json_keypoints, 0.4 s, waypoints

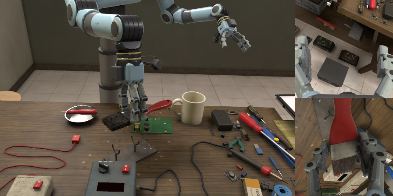R 675 -452 144, 27 -18 -95, 95 -10 29, 49. L 590 255 142, 75 -44 -50, -40 -90 19, 104. Camera 1140 -874 567, -60 62 -50, 71 71 3
{"right": {"points": [642.2, -430.5, 257.2, 641.7, -448.5, 133.6, 707.7, -455.4, 153.8]}, "left": {"points": [499.7, 307.6, 201.6, 564.9, 199.5, 153.6, 614.4, 310.8, 130.3]}}

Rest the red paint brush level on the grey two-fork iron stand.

{"right": {"points": [638.9, -445.3, 219.5, 642.9, -462.9, 97.1, 700.1, -469.6, 114.8]}, "left": {"points": [499.7, 307.9, 202.4, 564.9, 199.8, 154.4, 614.4, 311.1, 131.1]}}
